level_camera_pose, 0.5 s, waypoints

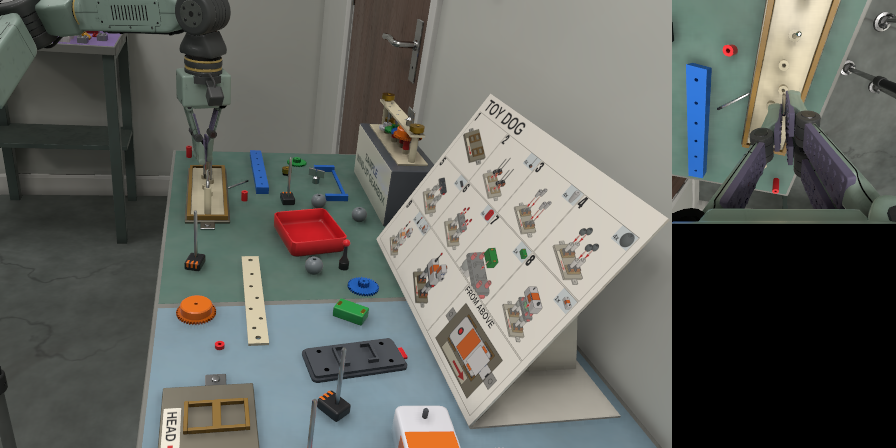R -201 416 1036, 0 100 1, -90 0 -43, 3. Base. Camera 497, 5 46 89, 100 -10 0
R450604509500600501410500457003 B500500500

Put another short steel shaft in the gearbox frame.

R450607509500600501410500457000
